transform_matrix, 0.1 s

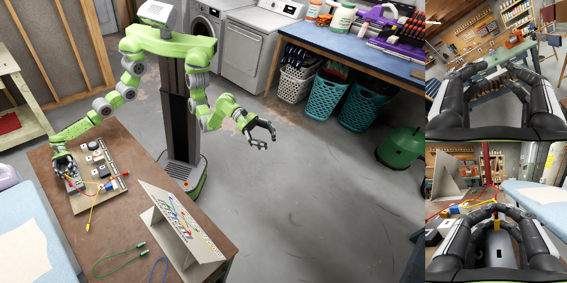R 702 -279 88, 64 76 -5, 77 -64 -1, 0, tips 19 -3 147, 18 6 146, -18 11 146, -18 -10 146. L 495 640 460, 54 83 -10, 71 -52 -48, 29, tips 18 23 147, 18 -23 146, -18 -23 146, -18 23 146. Base. Camera 1165 593 1078, -68 -18 -71, -30 95 6
right matrix: 0.041 0.765 0.643 0.702 0.026 -0.644 0.765 -0.279 0.999 -0.015 -0.046 0.088; gripper: 0.000; thumb: 0.019 -0.003 0.147; index: 0.018 0.006 0.146; middle: -0.018 0.011 0.146; ring: -0.018 -0.010 0.146
left matrix: 0.451 0.710 0.541 0.495 -0.186 -0.518 0.835 0.640 0.873 -0.477 -0.102 0.460; gripper: 0.029; thumb: 0.018 0.023 0.147; index: 0.018 -0.023 0.146; middle: -0.018 -0.023 0.146; ring: -0.018 0.023 0.146
base: 0.000 0.000 0.000

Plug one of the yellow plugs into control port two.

right matrix: 0.043 0.766 0.642 0.702 0.027 -0.643 0.765 -0.278 0.999 -0.016 -0.048 0.086; thumb: 0.018 0.016 0.133; index: 0.018 -0.023 0.126; middle: -0.018 -0.019 0.127; ring: -0.018 0.019 0.127
left matrix: 0.450 0.710 0.541 0.495 -0.187 -0.518 0.835 0.640 0.873 -0.476 -0.100 0.460
